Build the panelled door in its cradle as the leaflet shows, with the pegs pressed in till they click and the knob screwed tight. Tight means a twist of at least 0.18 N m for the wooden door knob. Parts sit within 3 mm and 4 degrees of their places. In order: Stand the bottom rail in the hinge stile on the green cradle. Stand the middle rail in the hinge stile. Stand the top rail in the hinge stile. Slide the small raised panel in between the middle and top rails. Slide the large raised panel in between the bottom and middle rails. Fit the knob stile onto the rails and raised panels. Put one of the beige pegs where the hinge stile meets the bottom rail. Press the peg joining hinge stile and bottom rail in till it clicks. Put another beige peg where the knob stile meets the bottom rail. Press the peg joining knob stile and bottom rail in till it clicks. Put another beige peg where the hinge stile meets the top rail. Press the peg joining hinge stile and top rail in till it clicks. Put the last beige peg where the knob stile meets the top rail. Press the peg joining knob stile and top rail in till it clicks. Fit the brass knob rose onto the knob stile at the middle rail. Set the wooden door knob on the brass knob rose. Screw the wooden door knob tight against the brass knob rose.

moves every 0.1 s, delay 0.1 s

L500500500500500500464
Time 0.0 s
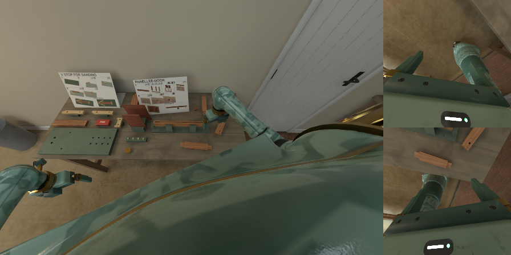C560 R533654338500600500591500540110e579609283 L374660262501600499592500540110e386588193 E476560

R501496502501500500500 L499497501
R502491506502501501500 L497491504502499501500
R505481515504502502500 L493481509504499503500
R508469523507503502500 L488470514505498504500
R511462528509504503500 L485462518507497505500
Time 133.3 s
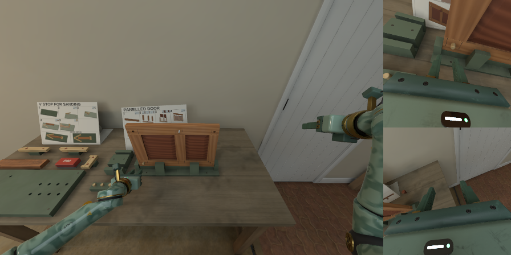C536 R612572343516562577598500480061e604601266 L431647348500554584600500500028e389603245 E500536

L471503491474500500500
L469503490473500500500
L469501490473500500500
L470500490474500500500
L470500490474500500500
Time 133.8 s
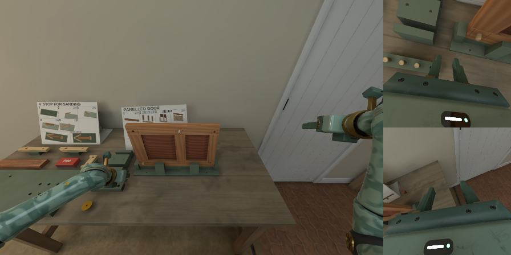C536 R612571343516562577598500480061e604601266 L416648343500585552600500500028e379588254 E500536

L470500489473500500500
L473499490475499500500
L477498492478499500500
L484499494484500500500
L489499496489500500500
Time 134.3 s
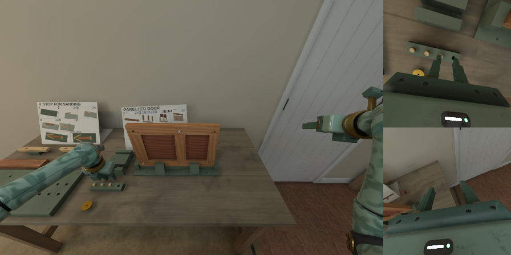C536 R612571343516562577598500480061e604601266 L402648338500599510600500500028e380582264 E500536

L495499497
hold
hold
hold
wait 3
L500499500
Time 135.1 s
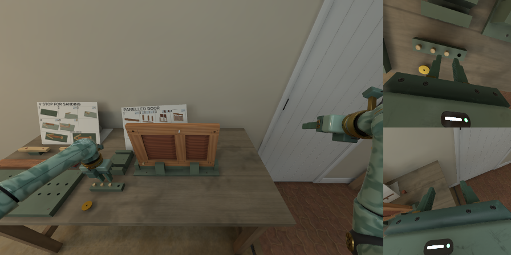C536 R612571343516562577598500480061e604601266 L399648337500600501600500500028e382582267 E500536

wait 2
L500500500
hold
L500501500
L500507500499500500500
L499515499
L499521499
L499522500
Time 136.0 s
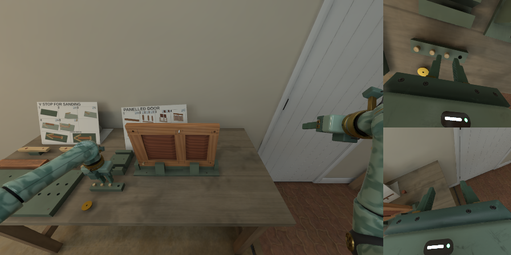C536 R612571343516562577598500480061e604601266 L399652337500600500600500500028e383583267 E500536

L500518500
L500512500
L500507499
L500503499500500500472
L500501500
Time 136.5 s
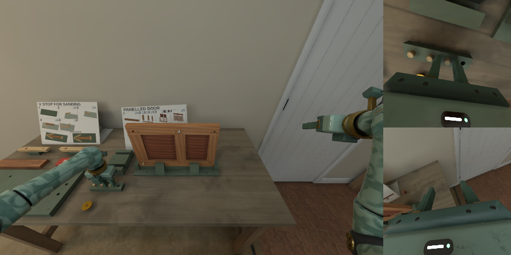C536 R612571343516562577598500480061e604601266 L399660337500600500600500500028e386587268 E500536

hold
hold
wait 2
L500497499
L501492499
L501485500501500500500
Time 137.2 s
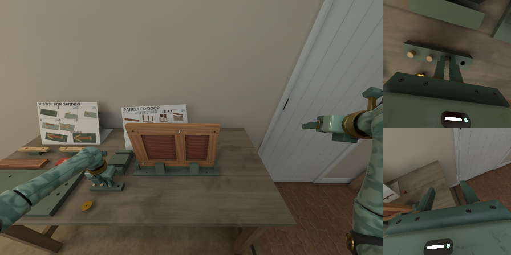C536 R612571343516562577598500480061e604601266 L399658337500600500600500500012e385586268 E500536

L502480501502500500500
L505476503507500500500
L509473506512500500500
L513472508517500500500
L516472509521500500500
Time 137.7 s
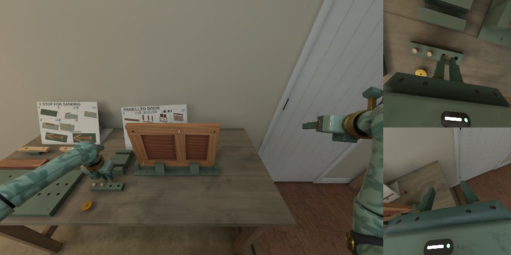C536 R612571343516562577598500480061e604601266 L403646339500599516600500500012e379582262 E500536

L519471510524500500500
L520469511525501500500
L521468511525501500500
L521467511525500499500
L521468510524500499500
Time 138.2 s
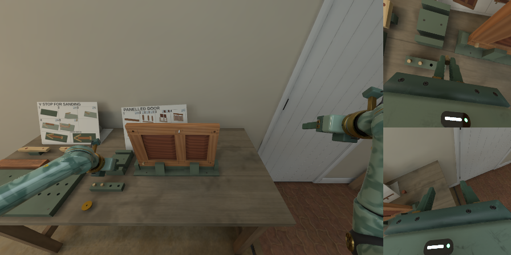C536 R612571343516562577598500480061e604601266 L412631345499584554600501500012e374579254 E500536

L520468510524501500500
L521467510525501500500
L521466510525500500500
L520465509525500500500
L519466508524500500500
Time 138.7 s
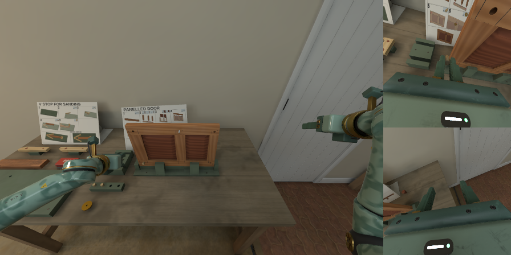C536 R612571343516562577598500480061e604601266 L423614350500553585600500500012e374583249 E500536

L519467508525500500500
L519467507525500500500
L518469506523500501500e517523498
L515473505520499501500e516520500
L510482504515499500500
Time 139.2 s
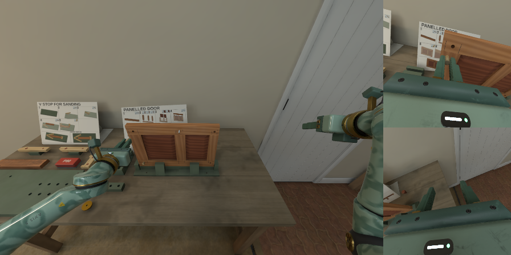C536 R612572343516562577598500480061e604601266 L433596354500513599600500499012e381595247 E500536

L506489502510500500500
L503494501505500500500
L501498500
hold
hold
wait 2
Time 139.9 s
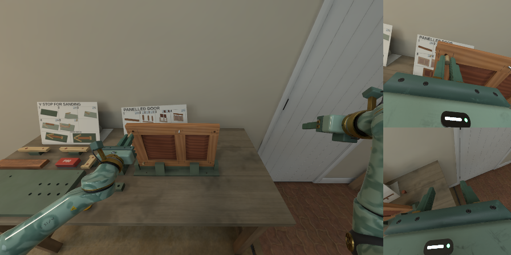C536 R612572343516562577598500480061e604601266 L435592354500501600600500500012e386599247 E500536

hold
L499501503
L499503506
L499504509
L499503510499500499500
L499501510
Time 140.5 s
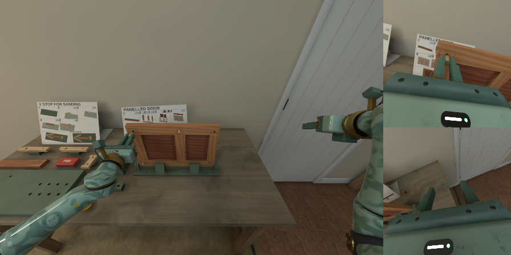C536 R612572343516562577598500480061e604601266 L435593357500501600600500500012e386600249 E500536

L500500509498500500500
L500499509497500500500
L500499510496500500500
L500499510
L499500510
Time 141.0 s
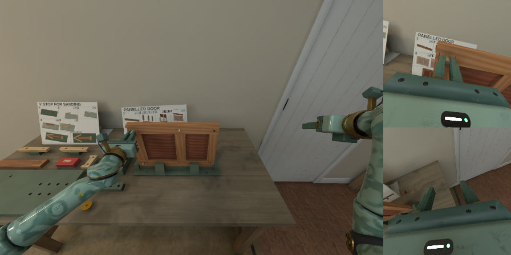C536 R612571343516562577598500480061e604601266 L435593363500506600600500500012e387599253 E500536

L499500508499500500500
L499500506
hold
hold
hold
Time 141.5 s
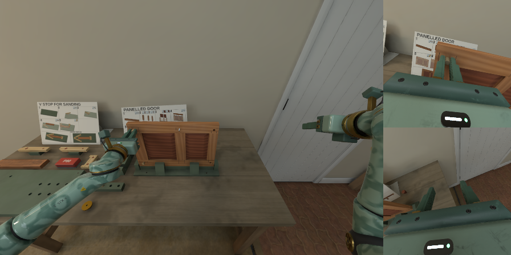C536 R612572343516562577598500480061e604601266 L435593365500507600600500500012e388599256 E500536

L499500501500499500510
L499500500500499500509
L500500500500500500500
hold
L500500496501500500500
L500500492502500500500e497499494
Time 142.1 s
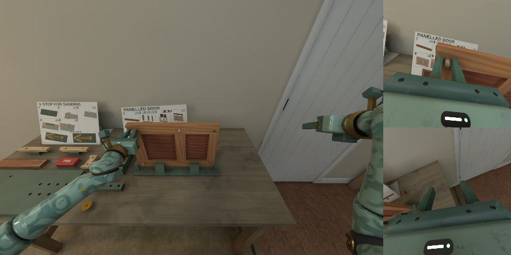C536 R612572343516562577598500480061e604601266 L435593365500507600600500500021e388599256 E500536

L500500486503500500500
L500500483503500500500
L500500484503500500500
L500500489502500500479
hold
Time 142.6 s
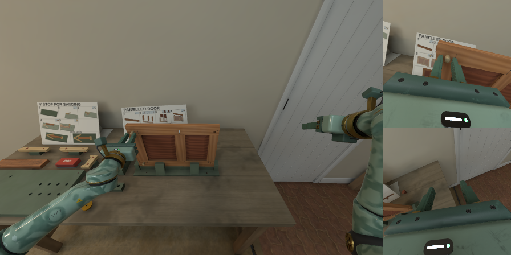C536 R612572343516562577598500480061e604601266 L435594358500502600600500500020e387600249 E500536

L500500500
L500500501
L500500501
L500499504499500500500
L500499506498500500500
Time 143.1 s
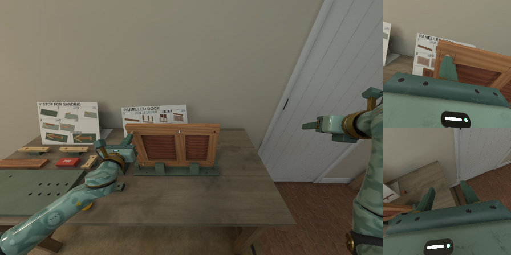C536 R612572343516562577598500480061e604601266 L435594358500502600600500500000e387600249 E500536

L500498509497500500500
L500499512497500500500
L500499513497500500500
L500500512497500500500
L500501514
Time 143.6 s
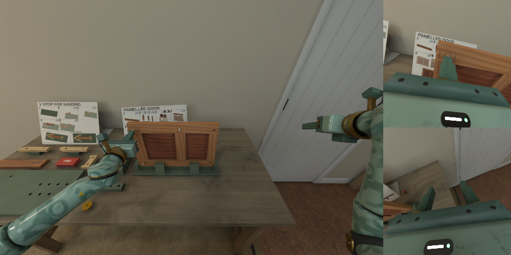C536 R612572343516562577598500480061e604601266 L435593364500507600600500500000e388599255 E500536

L499501517498500500500
L499501517
L499501514
L499501511e501499506
L499502506502500500500e500500501
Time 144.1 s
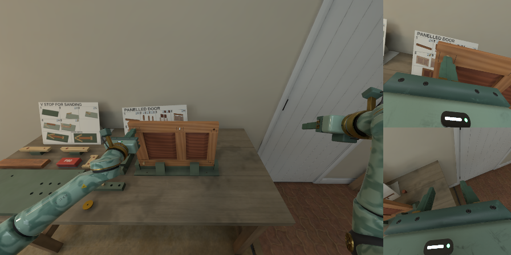C535 R612571343516562577598500480061e604601268 L435594367500509600600500500000e389598258 E500536

L499502498504500500500e499503494
L500502491505500500500e499505488
L500502488504500500500
L500501487503500500500
L500499491
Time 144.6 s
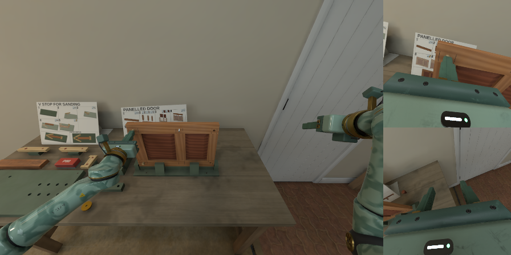C536 R612571343516562577598500480061e604601266 L435594362500503600600499500000e387599252 E500536

hold
hold
hold
hold
L500500494
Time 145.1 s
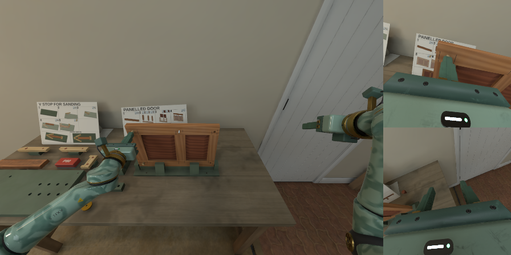C536 R612572343516562577598500480061e604601266 L435594360500502600600500500000e387600251 E500536

L500500489
L499501483499500499500
L497503479497501496528
L493508480493502491500
L489513485490503486500
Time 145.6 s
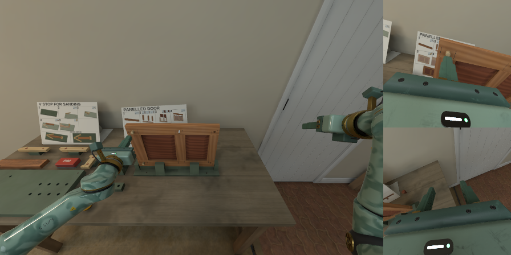C536 R612572343516562577598500480061e604601266 L434595352501505600600495499022e383598244 E500536

L484519491485504480500e478475488
L481523495481504476500e475468493
L479524496479502475500e477466496
L480524496479500477500e480467497
L479524496479499478500e483465500
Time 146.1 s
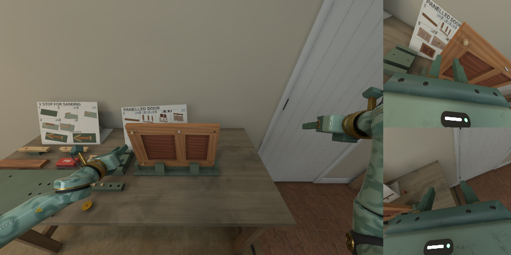C536 R612571343516562577598500480061e604601266 L426605348512529595592461500028e374586240 E500536

L479525495478498478500
L479524495478497479500
L479524494477495480500
L478523494477494482500
L478523494476493483500
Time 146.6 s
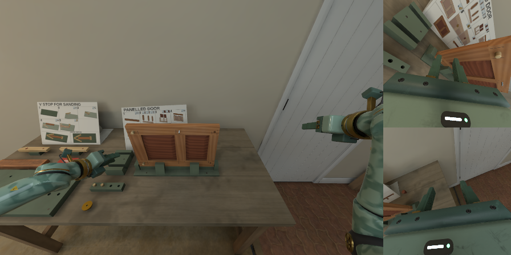C536 R612572343516562577598500480061e604601266 L415618346525557578570433526028e367570241 E500536

L477523494475492483500
L479523493475491484500
L480523493474490485500
L480523492474489487500
L479522492473488488500
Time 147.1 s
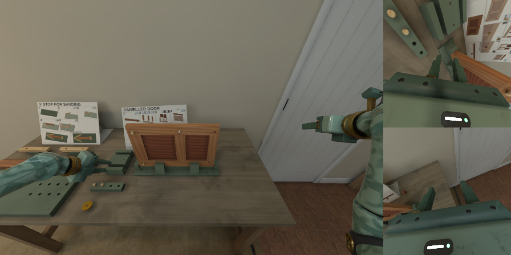C536 R612572343516562577598500480061e604601266 L403631343535578553542437565028e367568246 E500536

L478522492472486490500
L479522493472486492500
L480521493473486494500
L481519493474487496500
L482516493477489497500
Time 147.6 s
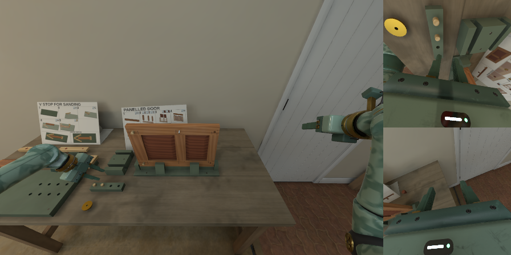C536 R612572343516562577598500480061e604601266 L390644339541590516511477597028e376576262 E500536

L487511495483492499500
L492507496489494500500
L496504498
L498501499498499501500
hold
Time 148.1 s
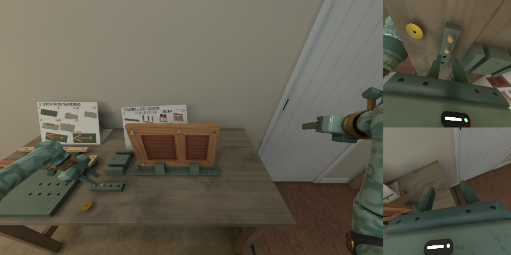C536 R612572343516562577598500480061e604601266 L386648337543590501500500600028e381577270 E500536

hold
hold
L502507499
L505515498
L508520498
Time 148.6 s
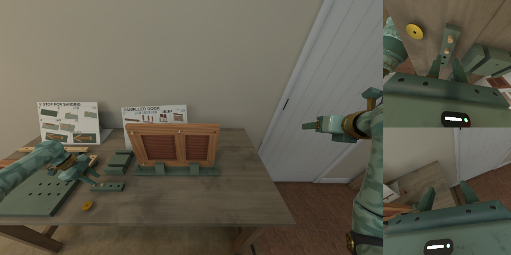C536 R612572343516562577598500480061e604601266 L386650337542591500499500600028e382578271 E500536

L509521499
L507517499
L505511500
L503506500
L501502500500500500472
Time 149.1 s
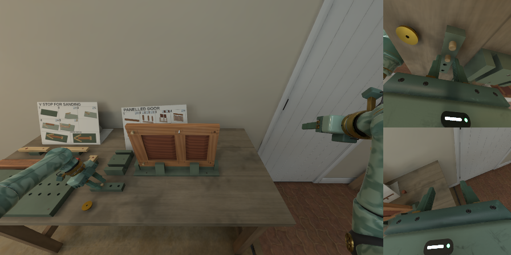C536 R612572343516562577598500480061e604601266 L389658337542591500500500600028e385582272 E500536

L501501500
hold
hold
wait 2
L500497499
L501492499
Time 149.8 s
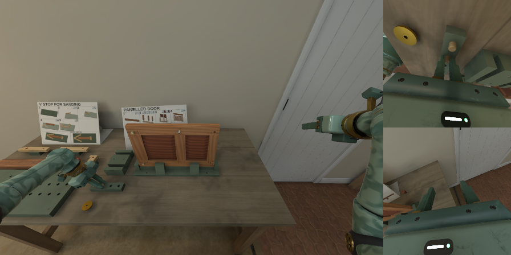C536 R612572343516562577598500480061e604601266 L390659337542591500500500600012e386582272 E500536

L503485500501501500500
L507481501503502500500
L519482502507504500500
L532485504510505500500
L544489505514507499500
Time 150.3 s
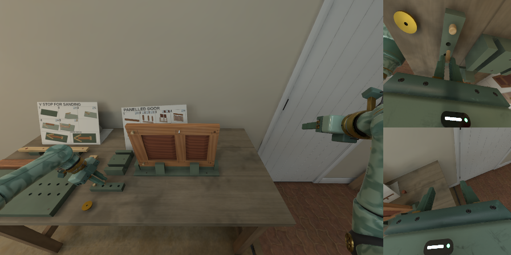C536 R612572343516562577598500480061e604601266 L396651337541591505504493600012e381579267 E500536

L552491506517509500500
L555492506517509501500
L558491507516508501500
L558490507516508501500
L559489507516508502500
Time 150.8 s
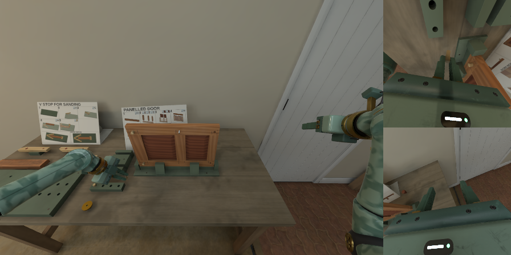C536 R612572343516562577598500480061e604601266 L424647341542587524518466592012e378581261 E500536

L560489507516507503500
L560489507516507504500
L560489507516507504500
L560489507516507505500
L559489506516506506500
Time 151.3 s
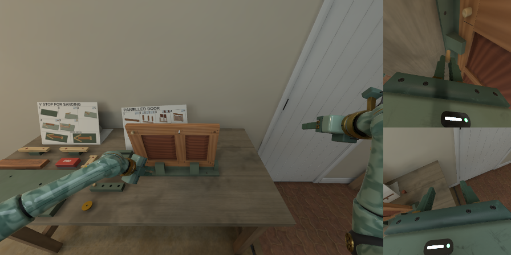C536 R612572343516562577598500479061e604601266 L459640345541579545535441573012e388590267 E500536

L558489506516506506500
L557490506516506506500
L556491507517506507500e540520515
L556493507517505508500e543518514
L556495507517505509500e547517512
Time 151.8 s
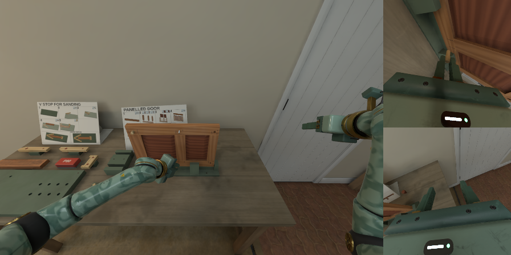C536 R612572343516562577598500479061e604601266 L486636348538570561548429551012e403600273 E500536

L556498506518505511500e550516509
L553501506519505512500e550513507
L551506506521505514500e550510504
L545512506522504516500e548507501
L536519504522503516500e542506498
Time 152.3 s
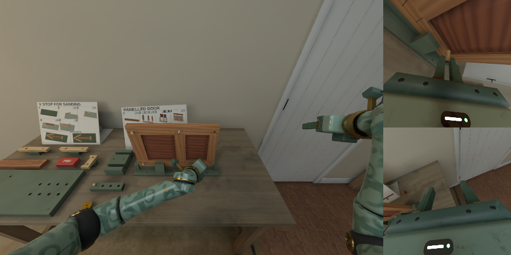C536 R612572343516562577598500479061e604601266 L517637352530550581570430517012e435607278 E500536

L525522503520503516500
L514520502515502512500
L505515501509501508500
L500509500
L499503500501500502500
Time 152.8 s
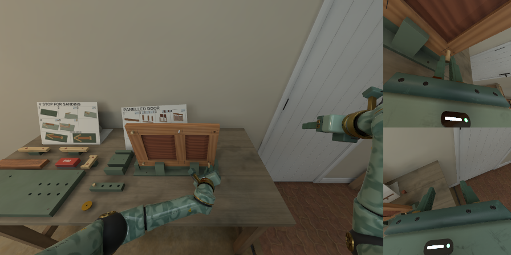C536 R612571343516562577598500479061e604601266 L525645353525534591582442500012e446609276 E500536

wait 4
L499500500
hold
hold
L502503501499501500500
L504505502497503500500
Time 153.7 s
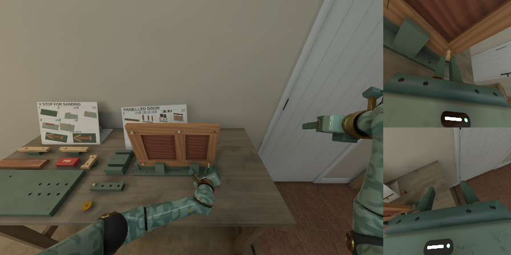C536 R612571343516562577598500480061e604601266 L525645354524535591582443500012e447609277 E500536

L506507504496504499500
L506507506496503499500
L504504507497502500500
L502501507
L500499508
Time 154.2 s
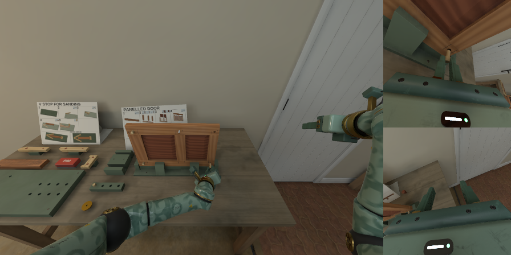C536 R612571343516562577598500480061e604601266 L528649356529540587582442499012e448607279 E500536

L499499508
L498499508
L499500507
hold
hold
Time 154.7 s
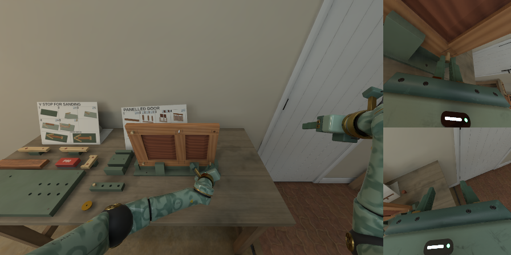C536 R612571343516562577598500480061e604601266 L528648360530540587582443499012e450605280 E500536

hold
L499500501500500500510
L499500500500500500509
hold
L500500498
